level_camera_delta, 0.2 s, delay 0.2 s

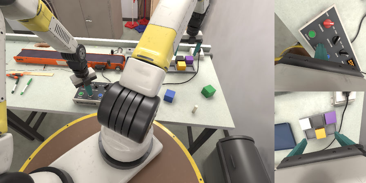R 300 540 763, 0 100 7, 100 1 -2, 110. L -259 608 498, 0 100 0, 78 0 63, 0. Camera 677, 0 77 64, 100 0 0

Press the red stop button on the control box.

R500500500500500500501 L500500500500500500500
